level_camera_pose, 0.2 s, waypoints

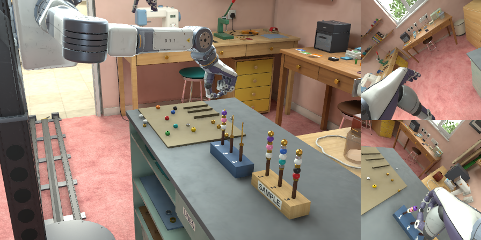R 115 389 1148, 1 100 0, 79 -1 62, 2, tips 17 34 106, 18 58 108, 7 45 65, -10 42 57, -22 42 52. L -164 206 1893, 0 100 0, -79 0 -61, 96, tips 15 12 123, 21 -106 124, 4 -106 125, -13 -107 122, -28 -104 102. Base. Camera 591, 0 37 93, 100 0 0
R529597537501600500579499562002t500500500i500500500m500500500r500500500l500500500 L459552723500600500421500439096t500500500i500500500m500500500r500500500l500500500 B500500500

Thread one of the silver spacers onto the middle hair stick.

R538598529501600500579499561000t500503499i501496498l501500500
